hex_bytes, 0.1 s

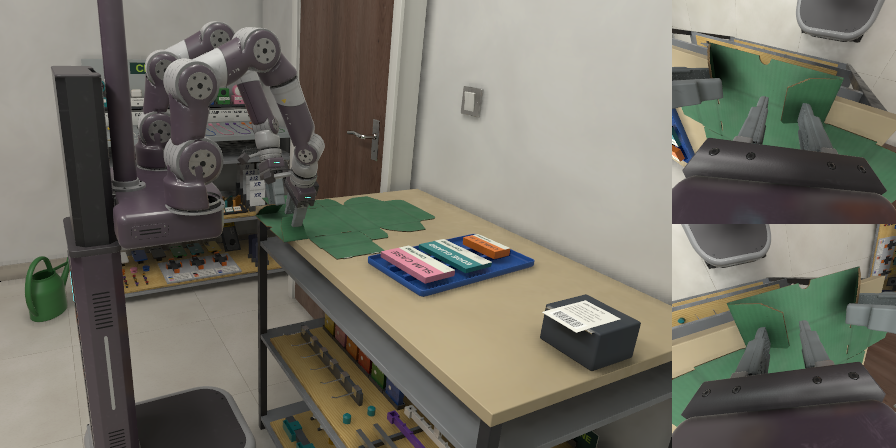R -94 491 1416, -18 91 36, -42 -40 81, 42. L -152 490 1533, 19 92 -35, -41 40 82, 42. Base. Camera 544, 1 34 94, 100 -4 0

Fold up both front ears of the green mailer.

7FE7F685F7F47FE7FE8E67F58008588008008008CE800800800
